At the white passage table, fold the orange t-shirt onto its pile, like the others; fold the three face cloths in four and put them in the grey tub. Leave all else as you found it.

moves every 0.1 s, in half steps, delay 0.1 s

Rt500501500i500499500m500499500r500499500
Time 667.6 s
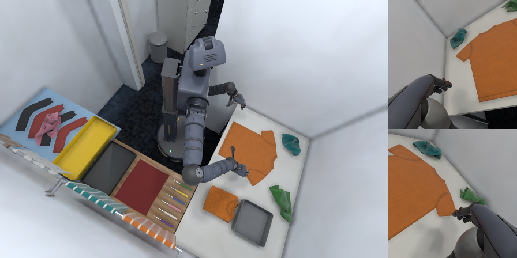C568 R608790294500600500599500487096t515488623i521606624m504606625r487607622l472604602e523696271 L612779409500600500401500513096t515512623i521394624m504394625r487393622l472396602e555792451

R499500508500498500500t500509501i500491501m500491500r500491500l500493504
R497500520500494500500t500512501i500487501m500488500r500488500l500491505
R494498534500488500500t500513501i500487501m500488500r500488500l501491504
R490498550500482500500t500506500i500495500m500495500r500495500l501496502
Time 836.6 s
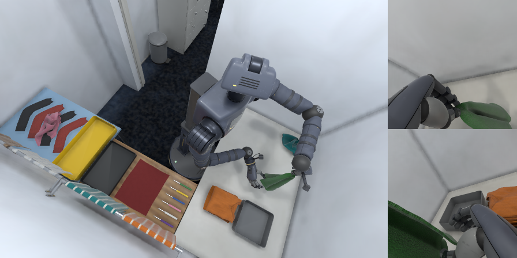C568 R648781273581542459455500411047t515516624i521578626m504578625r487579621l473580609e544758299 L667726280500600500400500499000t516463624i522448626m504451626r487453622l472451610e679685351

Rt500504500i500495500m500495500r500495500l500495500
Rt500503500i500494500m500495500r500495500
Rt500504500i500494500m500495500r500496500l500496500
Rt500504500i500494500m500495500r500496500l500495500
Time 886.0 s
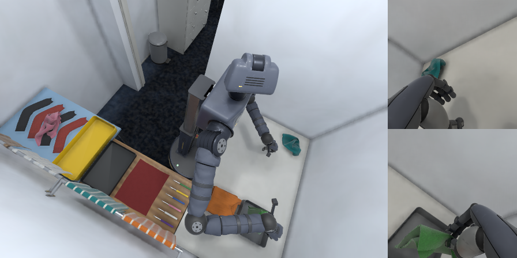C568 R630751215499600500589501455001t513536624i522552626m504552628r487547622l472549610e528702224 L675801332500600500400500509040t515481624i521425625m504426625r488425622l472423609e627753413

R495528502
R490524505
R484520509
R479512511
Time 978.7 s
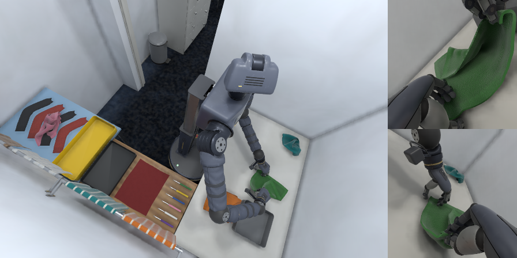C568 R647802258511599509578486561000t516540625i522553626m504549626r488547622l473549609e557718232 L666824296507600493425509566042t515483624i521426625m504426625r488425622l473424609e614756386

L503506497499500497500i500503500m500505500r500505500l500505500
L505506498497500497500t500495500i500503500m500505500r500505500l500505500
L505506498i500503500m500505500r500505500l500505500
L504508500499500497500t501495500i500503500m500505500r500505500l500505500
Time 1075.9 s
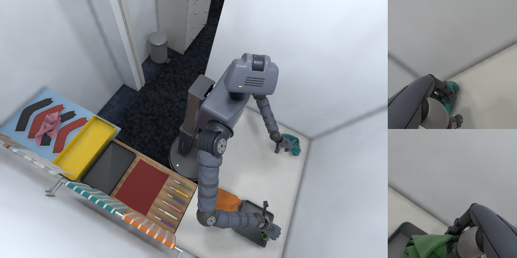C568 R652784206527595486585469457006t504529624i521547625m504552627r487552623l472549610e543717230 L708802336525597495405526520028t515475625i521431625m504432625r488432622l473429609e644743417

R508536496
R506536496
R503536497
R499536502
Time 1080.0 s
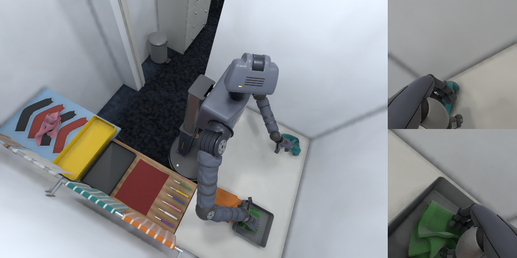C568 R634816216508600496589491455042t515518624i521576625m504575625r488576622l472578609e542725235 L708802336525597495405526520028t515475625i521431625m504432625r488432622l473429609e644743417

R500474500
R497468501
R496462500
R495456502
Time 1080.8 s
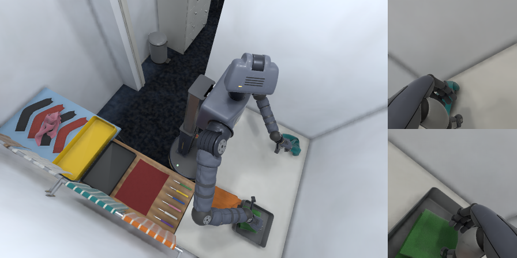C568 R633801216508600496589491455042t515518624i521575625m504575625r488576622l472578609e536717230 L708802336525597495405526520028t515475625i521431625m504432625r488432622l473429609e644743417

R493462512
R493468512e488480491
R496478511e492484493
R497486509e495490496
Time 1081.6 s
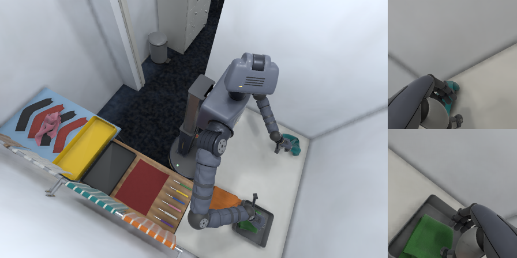C568 R631791220508600496589491455042t515518624i521575625m504575625r488576622l472578609e532711227 L708802336525597495405526520028t515475625i521431625m504432625r488432622l473429609e644743417

R502496511500496500500 L500500504500498500500t500504500i500496500m500496500r500496500l500496500
R506490524499494497500 L503500510500494500500
R510486536499490497500 L503500514499490502500
R514482548499484497500 L505500517499488504500
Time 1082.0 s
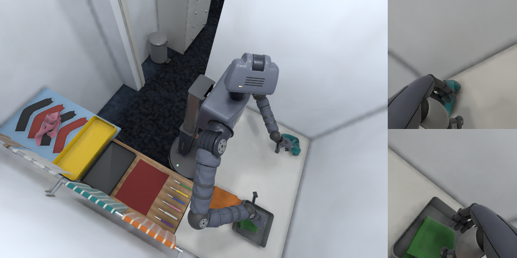C568 R632789224509600496590490458042t515518624i521575625m504575625r488576622l472578609e532712228 L708802337525597495405526517035t515478625i521428625m504428625r488428622l473426609e643743417

R518478560500480496500 L507500522500486504500r500499500
R520478567500478496500 L508502524501484503500
R520480572498478495500 L507502526501482503500
R520482572498478495500 L509502527499480504500
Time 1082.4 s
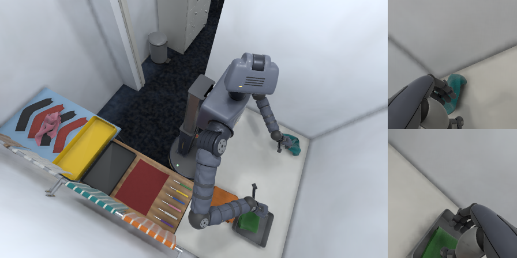C568 R636785237512599497595487472042t515518624i521575625m504575625r488576622l472578609e533712228 L710802342523597498403523506036t515479625i521428625m504428625r488427622l473425609e643743417

R520486572500476496500 L509500527499480504500
R522490572500474494500e522504499 L509500527500480504500
R522496572500474494500 L509502527500482504500
R523500570500476494500 L510502529500482504500e504498501
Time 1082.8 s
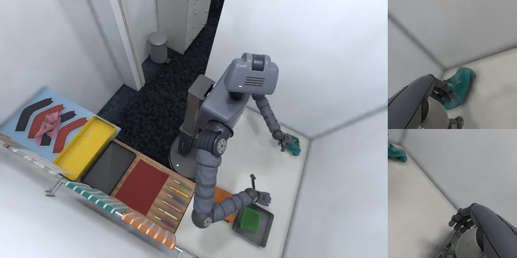C568 R641782253517598498598483490042t515518624i521575625m504575625r488576622l472578609e536714228 L711802348520598501402520491036t515479625i521428625m504428625r488427622l473425609e642744417

R522502572500474494500 L510500531500480504500e504496500
R524502573500474494500 L510500529500480504500e503498497
R525506571502474494500 L509502527499480504500
R524508568502474494500 L509500529499480502500
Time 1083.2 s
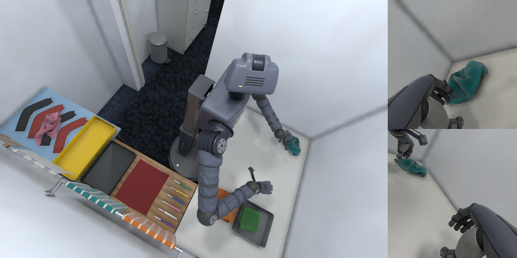C568 R646782270522598502597478510042t515518624i521575625m504575625r488576622l472578609e543717230 L713803355516599503404516477036t515479625i521428625m504428625r488427622l473425609e642744417

R520510561500476496500 L507502526501482503500
R517510553500478496500 L507502522500484504500
R513510541501484496500 L506500517501488503500
R509508527501490498500 L504500512499492502500
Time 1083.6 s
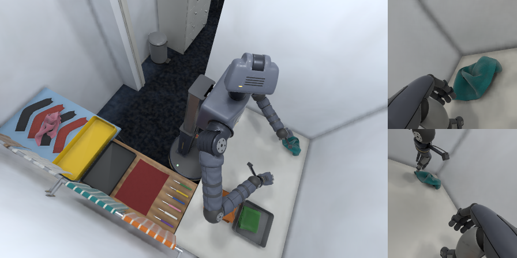C568 R651785283524597507593475527042t515518624i521575625m504575625r488576622l472578609e551720232 L715803360513599505408514464036t515479625i521428625m504428625r488427622l473425609e642744416

R503504514501494498500
L499500502500498500500
R500500500
hold
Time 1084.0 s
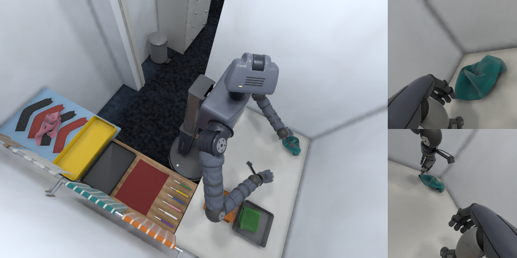C568 R651786285525597508592474530042t515518624i521575625m504575625r488576622l472578609e553721233 L715803361513599505409514461036t515479625i521428625m504428625r488427622l473425609e642744416

hold
hold
Le495506496
L501498498e479516488
Le465524479
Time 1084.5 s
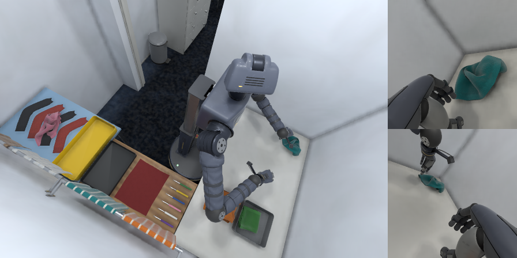C568 R652786285525597508592474530042t515518624i521575625m504575625r488576622l472578609e553721233 L715803361513599505409514461036t515479625i521428625m504428625r488427622l473425609e642745416

Le460526475
Le461526473
Le468520477
L499500502
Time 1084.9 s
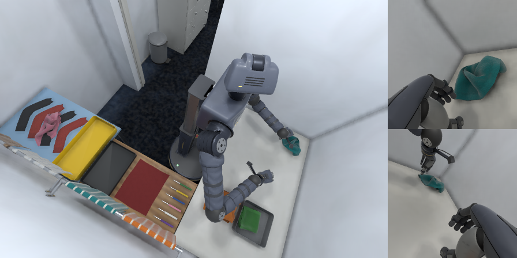C568 R651786285525597508592474530042t515518624i521575625m504575625r488576622l472578609e553721233 L715803361512599505409513461036t515479625i521428625m504428625r488427622l473425609e634750410

hold
L500500500
hold
hold
L505502504500504500500
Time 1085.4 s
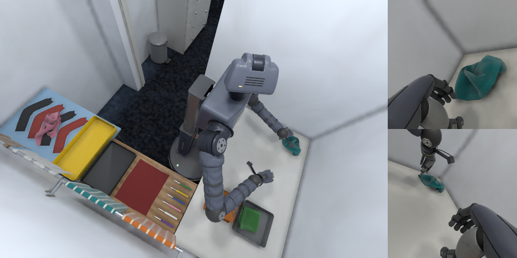C568 R652785285525597508592474530042t515518624i521575625m504575625r488576622l472578609e553721233 L715803361513599505409514461036t515479625i521428625m504428625r488427622l473425609e632751409

L511504510500508500500
L517506517501512498500
L524508522501516498500
L529510526501520498500
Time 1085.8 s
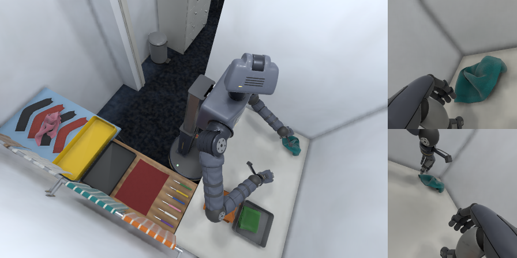C568 R652785285525597508592474530042t515518624i521575625m504575625r488576622l472578609e553721233 L718804364514599505406514468036t515479625i521428625m504428625r488427622l473425609e633750412

L532512529501522498500
L530514528499524497500
L528514523499526497500
L523514519501528498500
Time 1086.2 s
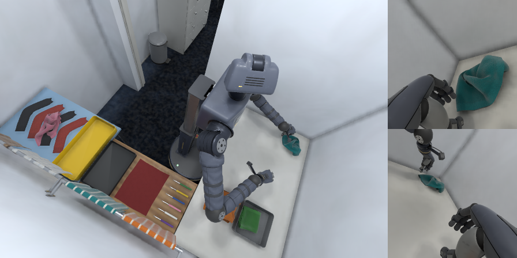C568 R652786285525597508592474530042t515518624i521575625m504575625r488576622l472578609e553721233 L725807370516599502402516485036t515479625i521428625m504428625r488427622l473425609e635747419

L522514517501528498500
L520522514500526500500
L522526510500524500500
L519526507500522500500
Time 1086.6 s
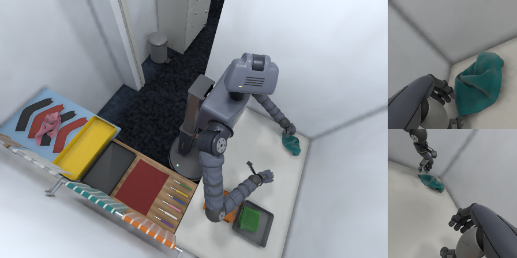C568 R651785285525597508592474530042t515518624i521575625m504575625r488576622l472578609e553721233 L730811373516599499401516506036t515479625i521428625m504428625r488427622l473425609e639744424

L513524505499520502500
L508520503499516502500
L504512501500510500500
L502506501500506500500
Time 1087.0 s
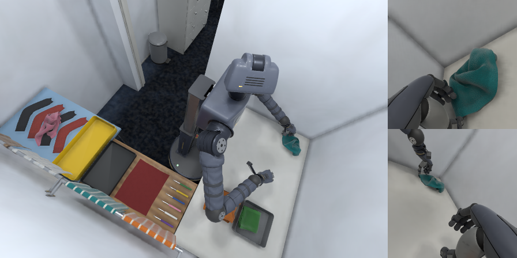C568 R652786285525597508592474530042t515518624i521575625m504575625r488576622l472578609e553721233 L733816374515599497403515519036t515479625i521428625m504428625r488427622l473425609e643741425

hold
L500500500
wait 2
L500502500
L500506500
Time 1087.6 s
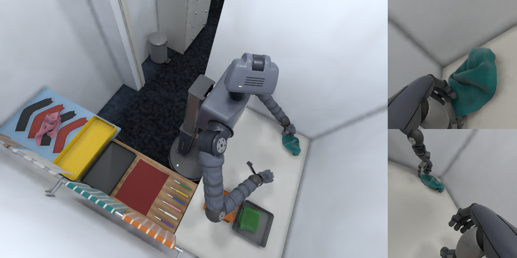C568 R652786285525597508592474530042t515518624i521575625m504575625r488576622l472578609e553721233 L733817374515599497403515521036t515479625i521428625m504428625r488427622l473425609e643741425

L501512498
L501516498
L501518498
L503520499499500497500
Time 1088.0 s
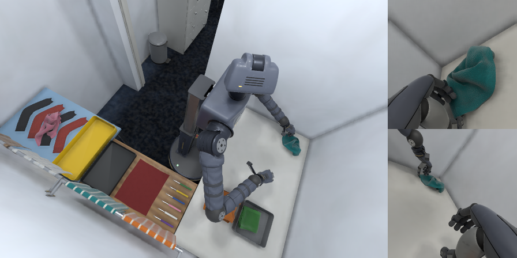C568 R652785285525597508592474530042t515518624i521575625m504575625r488576622l472578609e553721233 L733819373515599497403515521036t515479625i521428625m504428625r488427622l473425609e643741423

L502520501
L500518500
L501512498
L502508501
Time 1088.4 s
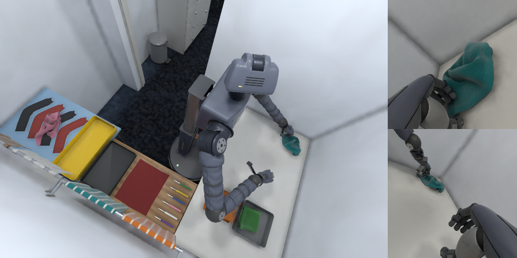C568 R652785285525597508592474530042t515518624i521575625m504575625r488576622l472578609e553721233 L733824373516599496404517521036t515479625i521428625m504428625r488427622l473425609e643743420

L500508500
hold
hold
L504508501501498498500t501495500i500503500m500504500r500505500l500504500
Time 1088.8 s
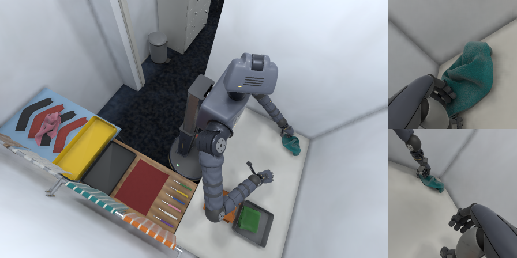C568 R651785285525597508592474530042t515518624i521575625m504575625r488576622l472578609e553721233 L734824373516599496404517521036t514479624i521428625m504428625r488427622l473425609e643743419

L504508501500498496500i500504500r500506500l500505500
L504508501500500496500t501494500i500504500m500504500r500506500l500505500
L504508501500500496500t501495500i500504500m500504500r500506500l500505500
L506508500498500495500t500495500i500504500m500504500r500506500l500505500
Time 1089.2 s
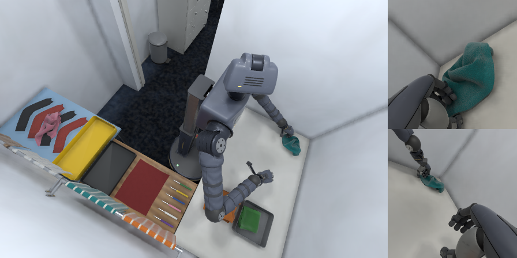C568 R651785285525597508592474530042t515518624i521575625m504575625r488576622l472578609e553721233 L734824373518598496404519520029t515476625i521432625m504432625r488433622l473431609e643743418

L504508500498500493500t500495500i500504500m500504500r500506500l500505500
L504508501500500494500t500495500i500504500m500504500r500506500l500505500
L504508501500500494500t500495500i500504500m500504500r500506500l500505500
L506508500498500493500t500495500i500504500m500504500r500506500l500505500
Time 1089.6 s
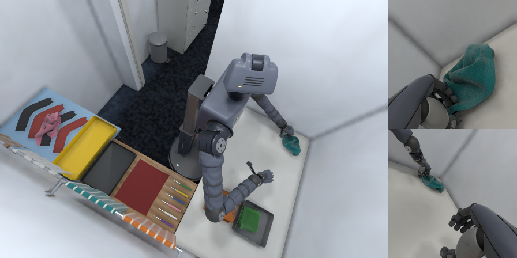C568 R651785285525597508592474530042t515518624i521575625m504575625r488576622l472578609e553721233 L735824373523597495405523521019t515471625i521437625m504437625r488441622l472437609e641745417

Lt500495500i500504500m500505500r500506500l500505500
L504508501t500495500i500504500m500505500r500506499l500505500
L506506500t500495500i500505500m500505500r500506499l500505500
L506506500t500494500i500505500m500505500r500506499l500505500
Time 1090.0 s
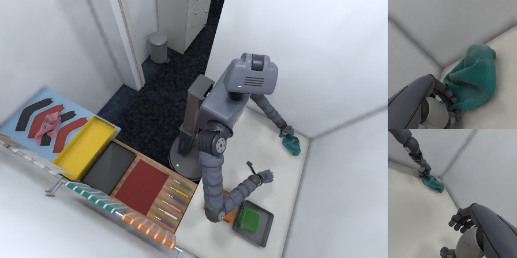C568 R651785285525597508592474530042t515518624i521575625m504575625r488576622l472578609e553721233 L736824372525597494405526520009t515466625i521442625m504442626r487448622l472444609e640745415

L506508500t500493500i500505500m500506500r500504500l500505500
Lt500492499i500506500m500506499l500505500
Lt500495499i500507499m500506499
Lt500496499i500509498m500507499
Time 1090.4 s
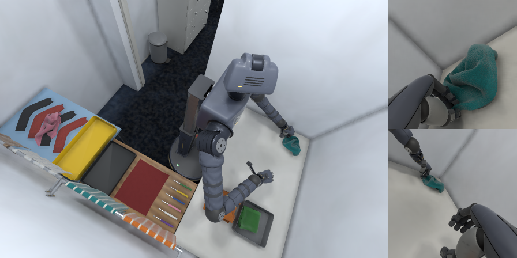C568 R651785285525597508592474530042t515518624i521575625m504575625r488576622l472578609e553721233 L737824372525597494406526520003t515464626i521445627m504446626r487452622l472450609e641745415

L499508502t501485496i499509497m500505498
Lt503467486i498518492m501509494
Lt506452473i497526487m502513492
Lt507449469i498529485m502515491
hold
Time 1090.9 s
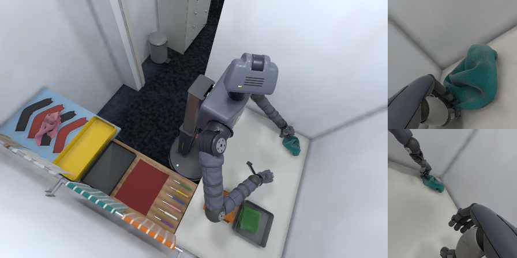C568 R651785285525597508592474530042t515518624i521575625m504575625r488576622l472578609e553721233 L737824372525597494406526520001t515462626i520446626m504448626r487452622l472451609e641745414

hold
hold
L497502501
L496496500
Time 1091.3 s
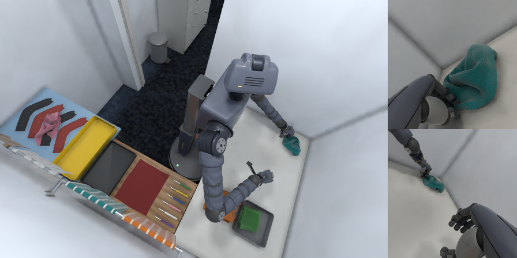C568 R651785285525597508592474530042t515518624i521575625m504575625r488576622l472578609e553721233 L737824372525597494406526520000t515461625i521445627m502448626r487452622l472451609e641745414

L496488500501500498500
L494480498
L491472495499500497500
L490470492499500497500
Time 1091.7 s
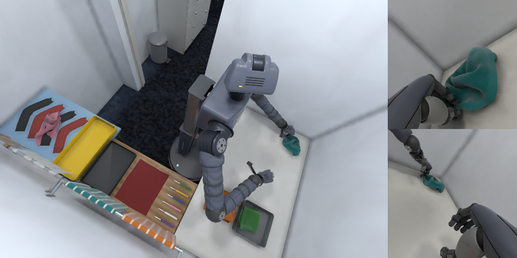C568 R652785285525597508592474530042t515518624i521575625m504575625r488576622l472578609e553721233 L736821372526596494406527520000t514461625i521445627m502448626r487453622l472451609e639746417

L492470493500500496500e492498523
L493470495
L493472495499500497500
L493476495
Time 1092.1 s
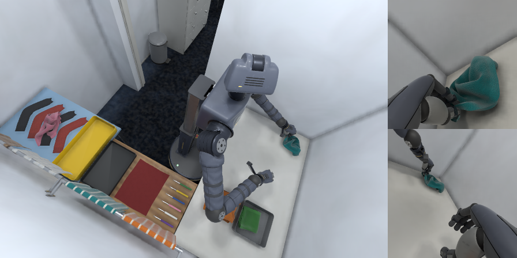C568 R652785285525597508592474530042t515518624i521575625m504575625r488576622l472578609e553721233 L734814370529596494407529520000t515461625i521445627m502448626r487453622l472451609e637745422

L493484495
L497488497501500498500
hold
L500498500
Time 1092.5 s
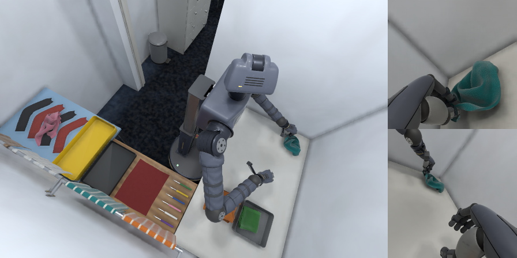C568 R651785285525597508592474530042t515518624i521575625m504575625r488576622l472578609e553721233 L733811369530595494407531520000t515461625i521445627m502448626r487453622l472451609e636745424

hold
hold
hold
hold
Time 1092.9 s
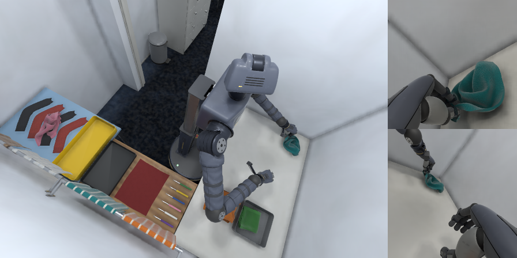C568 R652785285525597508592474530042t515518624i521575625m504575625r488576622l472578609e553721233 L733811370530595494407531520000t515461625i521445627m502448626r487453622l472451609e636745424

hold
hold
hold
L496492494498500499500
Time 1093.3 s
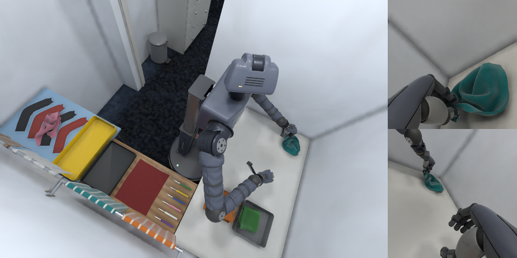C568 R652786285525597508592474530042t515518624i521575625m504575625r488576622l472578609e553721233 L733811370530595494407531520000t515461625i521445627m502448626r487453622l472451609e636745424

L491484490499500497500
L484474486500500496500
L478468479500500496500
L475460476500500496500
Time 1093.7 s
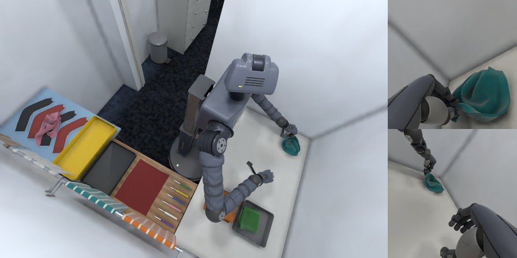C568 R652786285525597508592474530042t515518624i521575625m504575625r488576622l472578609e553721233 L731806367532594493408533520000t515461625i521445627m502448626r487453622l472451609e634746425

L471456474498500495500
L470454472
L468454471500500496500
L468452471500500496500
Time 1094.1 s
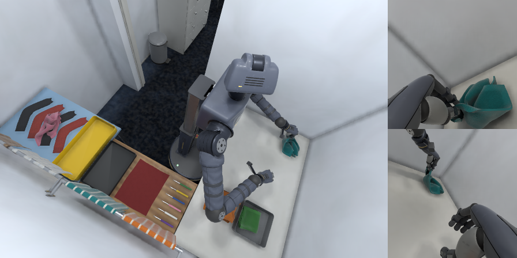C568 R652786285525597508592474530042t515518624i521575625m504575625r488576622l472578609e553721233 L725796361535593492409536520000t515461625i521445627m502448626r487453622l472451609e630747427

L467454473500502496500e490500509
L469454474498504495500
L469456474498504495500
L467456473500504496500
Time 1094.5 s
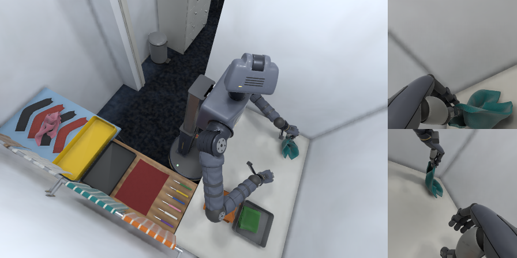C568 R652785285525597508592474530042t515518624i521575625m504575625r488576622l472578609e553721233 L718786355539592491411540521000t515460625i521445627m502448626r487453622l472451609e627748428

L467454473499504497500
L467454475499504497500
L467456475500504496500
L467456475
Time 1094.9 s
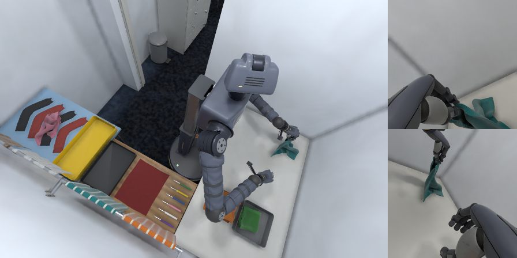C568 R652786285525597508592474530042t515518624i521575625m504575625r488576622l472578609e553721233 L710776349541591489412543523000t515460625i521445627m502448626r487453622l472451609e625749428

L465456474499502497500e498502493
L465454474500504496500
L465454474500504496500
L465456474497504497500
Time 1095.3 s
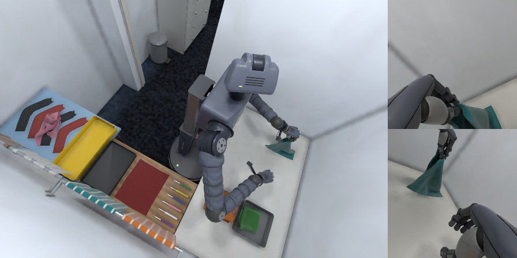C568 R652786285525597508592474530042t515518624i521575625m504575625r488576622l472578609e553721233 L703766343544589488414545525000t515460625i521445627m502448626r487453622l472451609e624749427

L464456476498506495500
L463456478500506496500
L463456478498508495500i497531484
L463456478498508495500
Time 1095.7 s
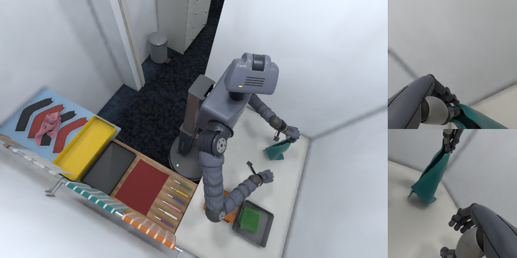C568 R651786285525597508592474530042t515518624i521575625m504575625r488576622l472578609e553721233 L695756338546587484417548528000t515460625i521445627m502448626r487453622l472451609e623751424

L461458479498508495500e505502491
L461458477498508495500e505502491
L463458480498508495500
L460458481498508495500
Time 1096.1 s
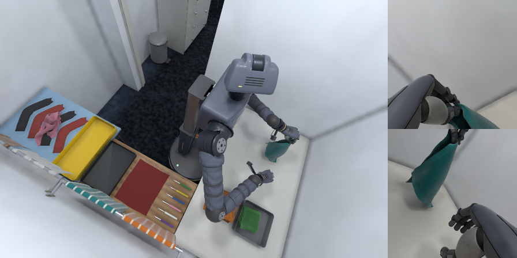C568 R652785285525597508592474530042t515518624i521575625m504575625r488576622l472578609e553721233 L687746333549585480421552532000t515460625i522445627m502448626r487453622l472451609e624751422

L460458481498508495500
L462462482498508495500
L469468486498508495500
L476476489499506497500
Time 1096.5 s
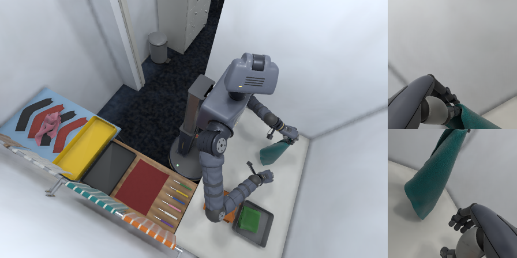C568 R651786285525597508592474530042t515518624i521575625m504575625r488576622l472578609e553721233 L678737328551583475425556536000t515460625i522445627m502448626r487453622l472451609e623753418

L484484492501504498500
L491492497
hold
hold
